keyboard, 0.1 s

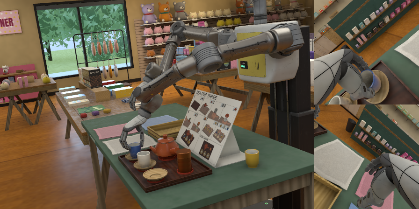R -140 429 1934, 0 100 0, -93 0 -38, 77, tips 11 4 134, 25 97 136, 7 97 136, -11 98 132. L -166 510 1490, -1 100 0, 97 1 24, 49, tips 13 -16 134, 25 -79 136, 7 -83 135, -11 -76 131. Base. Camera 593, -2 21 98, 99 11 0

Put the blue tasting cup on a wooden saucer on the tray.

L> f1 x15
